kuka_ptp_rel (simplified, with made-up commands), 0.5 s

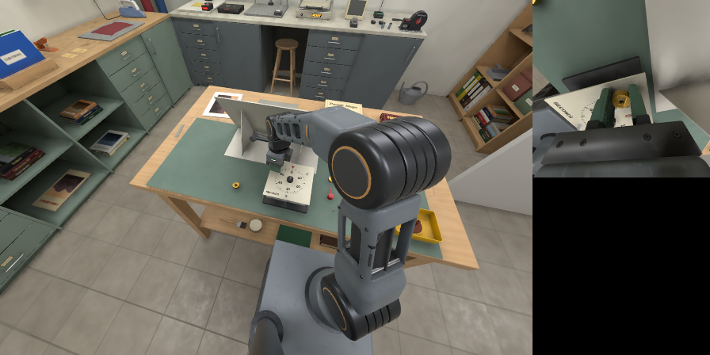R joints -34 21 105 0 54 -49, 422 247 100, 0 0 -100, 99 -12 0, 25. Torso joints 474. Camera 9 184 630, 55 14 -83, 25 -97 0

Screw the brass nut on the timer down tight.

PTP_REL {A1 0.09, A2 0.35, A3 -0.48, A4 0.12, A5 0.51, A6 55.27}
GRIP(20.6)
